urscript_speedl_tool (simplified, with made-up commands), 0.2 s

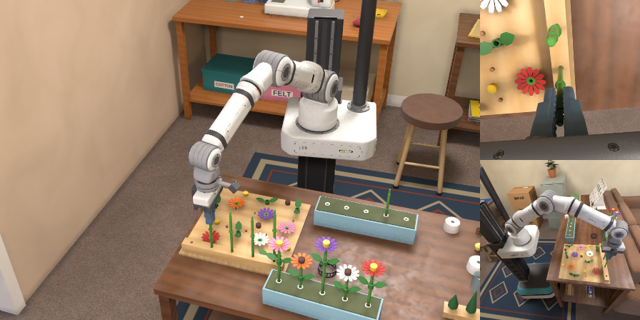R -118 1126 1282, 1 100 0, -33 0 -94, 7. Base. Camera 1279, -2 58 81, 100 3 0

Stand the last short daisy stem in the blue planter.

speedl(in_tool([0.068, -0.047, -0.160, 0.00, 0.00, 0.00]), a=5)
rq_move(245)
set_base([0.000, 0.000, 0.00])
